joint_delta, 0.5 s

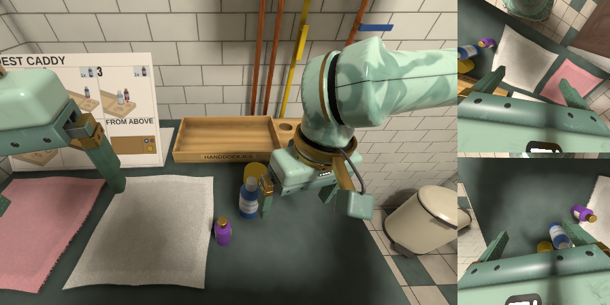R joints 125 51 -91 139 143 -110 123, 370 -180 115, 0 0 -100, 0 100 0, 110. L joints 149 38 -96 121 164 -110 117, 391 130 232, 0 0 -100, 0 100 0, 110. Torso joints 170. Base. Camera 227 -21 406, 70 -19 -69, -26 -97 0

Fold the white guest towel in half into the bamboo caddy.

R495415525440536474391475 L501517451489470537585475 B500500500
